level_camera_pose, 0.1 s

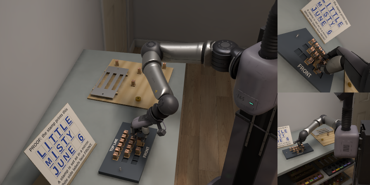R 3 866 854, 0 100 0, -96 0 27, 4, tips 13 28 104, 13 51 105, 5 38 53, -8 36 47. Base. Camera 935, 0 61 80, 100 0 0
R501717464500600500404500527004t500500500i500500500m500500500r500500500 B500500500

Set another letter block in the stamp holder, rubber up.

R501719463500600500404500528000t501513496i502488496
